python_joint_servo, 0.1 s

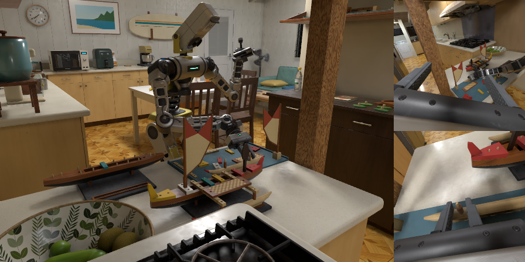R joints 30 29 -49 92 -10 -70 -107, 576 -234 802, 76 -30 -57, -37 -93 0, 26. L joints 19 39 45 138 -68 84 -27, 310 238 1211, 57 -82 -7, -77 -50 -38, 110. Torso joints 397. Base. Camera 1042 -1322 1276, -54 79 -29, 82 57 0
right.servo_j([0.527, 0.513, -0.854, 1.606, -0.181, -1.228, -1.872])
right.gripper.move(0.026)
left.servo_j([0.330, 0.674, 0.794, 2.410, -1.194, 1.473, -0.474])
left.gripper.move(0.110)
torso.move(0.397)
base.move(0.000, 0.000, 0.000)

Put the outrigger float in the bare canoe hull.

right.gripper.move(0.000)
